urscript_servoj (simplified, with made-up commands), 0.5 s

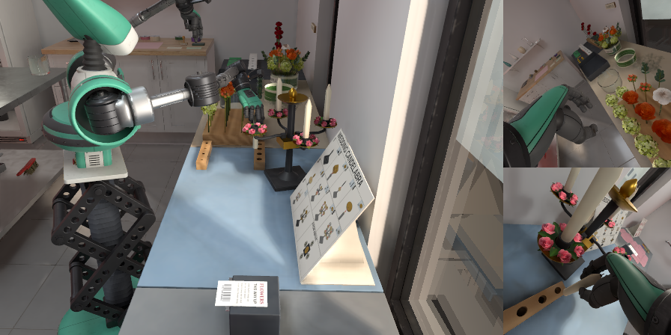R joints 100 -2 -98 55 -109 115 -49, 564 -36 185, 1 -5 -100, 17 -98 5, 11, tips 15 33 123, 24 60 125, 6 57 124, -10 41 57, -21 41 52. L joints 136 63 -97 95 67 -112 78, 480 411 439, 8 4 -100, -50 -86 -7, 33, tips 15 -23 124, 24 -71 126, 6 -71 125, -10 -40 66, -21 -39 60. Torso joints 292. Base. Camera -10 -1339 743, 35 81 -46, 92 -39 1
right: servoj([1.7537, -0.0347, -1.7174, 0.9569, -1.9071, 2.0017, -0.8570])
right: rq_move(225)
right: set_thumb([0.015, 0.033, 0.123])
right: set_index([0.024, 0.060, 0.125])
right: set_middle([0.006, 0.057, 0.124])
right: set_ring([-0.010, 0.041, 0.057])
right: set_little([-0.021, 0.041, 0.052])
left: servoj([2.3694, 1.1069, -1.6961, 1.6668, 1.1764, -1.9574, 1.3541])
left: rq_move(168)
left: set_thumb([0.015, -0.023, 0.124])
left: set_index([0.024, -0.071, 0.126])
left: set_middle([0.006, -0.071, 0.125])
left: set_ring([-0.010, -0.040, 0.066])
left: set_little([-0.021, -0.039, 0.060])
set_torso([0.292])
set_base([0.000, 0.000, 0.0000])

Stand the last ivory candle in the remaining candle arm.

right: servoj([2.1107, 0.1322, -1.8343, 1.2816, -1.5965, 2.0128, -0.8664])
right: rq_move(255)
right: set_thumb([0.017, 0.052, 0.117])
right: set_index([0.022, 0.049, 0.121])
right: set_middle([0.006, 0.052, 0.121])
right: set_ring([-0.010, 0.043, 0.056])
right: set_little([-0.021, 0.042, 0.051])
left: servoj([2.3710, 1.1061, -1.6948, 1.6669, 1.1764, -1.9595, 1.3539])
left: rq_move(169)
set_base([0.000, 0.000, 0.0004])
